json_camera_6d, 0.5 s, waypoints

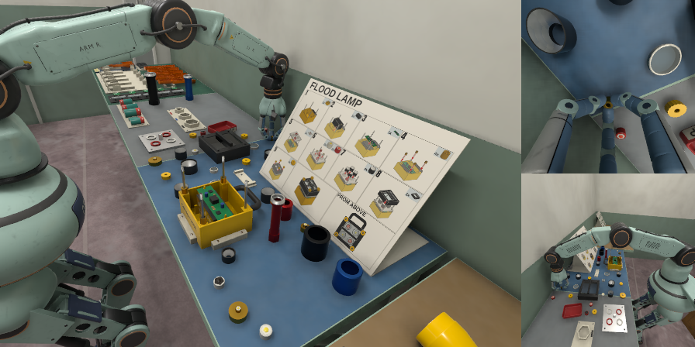R 41 -135 1044, 1 82 57, -87 -27 41, 9, tips 0 -12 146, 11 6 146, -12 7 146. Base. Camera 459, 5 -84 -53
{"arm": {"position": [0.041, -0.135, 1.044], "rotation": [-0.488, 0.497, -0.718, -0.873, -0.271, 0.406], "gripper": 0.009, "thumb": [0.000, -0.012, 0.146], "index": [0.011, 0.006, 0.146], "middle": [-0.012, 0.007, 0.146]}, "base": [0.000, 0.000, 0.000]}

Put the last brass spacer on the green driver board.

{"arm": {"position": [0.041, -0.163, 1.008], "rotation": [-0.488, 0.497, -0.718, -0.873, -0.271, 0.406], "gripper": 0.000, "thumb": [0.000, -0.002, 0.141], "index": [-0.002, 0.000, 0.138], "middle": [0.001, -0.001, 0.139]}, "base": [0.000, 0.000, 0.000]}
